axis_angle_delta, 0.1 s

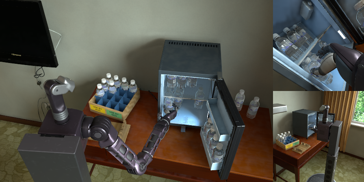R 483 -491 211, 97 24 -4, 24 -97 0, 42, tips 12 12 105, 20 67 105, 5 66 105, -9 34 55, -18 33 50. Base. Camera -762 -452 1425, 75 10 -66, 10 -99 -3

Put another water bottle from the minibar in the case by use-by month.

position: 3.6 -0.5 0.1; rotation: 0.27 -0.78 -0.57 0.5; gripper: 4.2; thumb: 0.0 0.0 0.0; index: 0.0 0.0 0.0; middle: 0.0 0.1 0.0; ring: 0.0 0.0 0.0; little: -0.1 0.0 0.0
base: 0.0 0.0 0.0
